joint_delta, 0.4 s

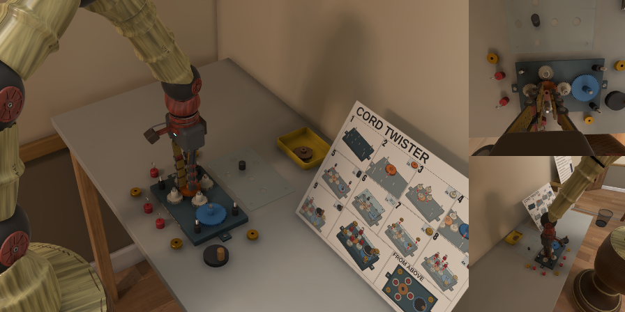R joints -30 16 38 94 0 31 27, 487 264 59, 1 1 -100, 5 -100 0, 14. Torso joints 247. Base. Camera 42 -740 1034, 38 67 -64, 87 -50 -1

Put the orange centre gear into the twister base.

R500508505497500489500486 B500500500
